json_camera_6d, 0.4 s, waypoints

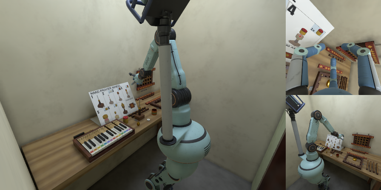R -81 -124 1338, -42 25 87, 65 -59 48, 49, tips 0 -33 146, 28 17 147, -28 16 146. Base. Camera 649, 1 -93 -37
{"arm": {"position": [-0.081, -0.124, 1.338], "rotation": [-0.641, -0.763, -0.084, 0.646, -0.595, 0.479], "gripper": 0.049, "thumb": [0.000, -0.033, 0.146], "index": [0.028, 0.017, 0.147], "middle": [-0.028, 0.016, 0.146]}, "base": [0.000, 0.000, 0.000]}

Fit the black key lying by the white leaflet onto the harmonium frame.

{"arm": {"position": [0.016, -0.079, 1.436], "rotation": [-0.759, -0.630, 0.166, 0.621, -0.623, 0.475], "gripper": 0.050, "thumb": [0.000, -0.033, 0.146], "index": [0.028, 0.017, 0.147], "middle": [-0.028, 0.017, 0.146]}, "base": [0.000, 0.000, 0.000]}
